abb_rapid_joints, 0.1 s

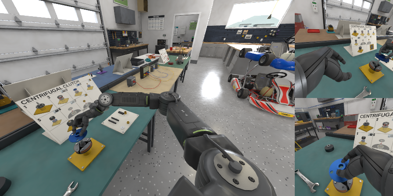R joints 81 38 -83 87 118 -43 16, 553 -11 162, -39 60 -69, 84 55 0, 12, tips 13 21 104, 13 55 106, 6 37 57, -8 34 51, -17 32 46. L joints 66 97 -68 139 68 -32 88, 432 232 202, 20 -72 -67, -97 -26 -1, 18, tips 13 -18 105, 12 -61 106, 5 -37 62, -8 -33 55, -18 -33 50. Torso joints 653. Base. Camera 120 -58 543, 63 -56 -54, -66 -75 0
T_ROB_R: MoveAbsJ [81.1,38.0,-83.3,86.8,118.1,-43.4,16.0], vmax, fine, tool0;
T_ROB_R: g_MoveTo 12.4;
T_ROB_R: Set_thumb [12.9,20.6,104.4];
T_ROB_R: Set_index [13.4,54.5,105.7];
T_ROB_R: Set_middle [5.8,36.8,56.8];
T_ROB_R: Set_ring [-7.8,33.9,50.9];
T_ROB_R: Set_little [-16.9,31.9,45.9];
T_ROB_L: MoveAbsJ [66.0,96.7,-67.7,139.2,68.1,-31.6,88.0], vmax, fine, tool0;
T_ROB_L: g_MoveTo 18.1;
T_ROB_L: Set_thumb [12.6,-18.1,104.6];
T_ROB_L: Set_index [12.3,-60.7,105.8];
T_ROB_L: Set_middle [5.3,-36.9,62.0];
T_ROB_L: Set_ring [-8.2,-33.5,55.3];
T_ROB_L: Set_little [-18.2,-32.9,49.7];
Set_torso [652.8];
Set_base [0.0,0.0,0.0];

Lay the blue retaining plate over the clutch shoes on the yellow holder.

T_ROB_R: MoveAbsJ [78.5,36.0,-81.5,83.5,120.7,-46.4,9.5], vmax, fine, tool0;
T_ROB_R: g_MoveTo 0.0;
T_ROB_R: Set_thumb [13.7,30.0,102.5];
T_ROB_R: Set_index [14.5,45.1,103.2];
T_ROB_R: Set_middle [5.7,36.8,56.7];
T_ROB_R: Set_ring [-8.0,34.1,50.8];
T_ROB_R: Set_little [-16.4,31.8,45.8];
T_ROB_L: MoveAbsJ [66.0,96.7,-67.7,139.3,68.0,-31.4,88.1], vmax, fine, tool0;
T_ROB_L: Set_thumb [12.8,-17.9,104.6];
T_ROB_L: Set_index [12.7,-60.7,105.7];
T_ROB_L: Set_middle [5.2,-36.6,61.5];
T_ROB_L: Set_ring [-8.2,-33.5,54.9];
T_ROB_L: Set_little [-17.8,-33.0,49.3];
Set_base [0.0,0.1,0.0];
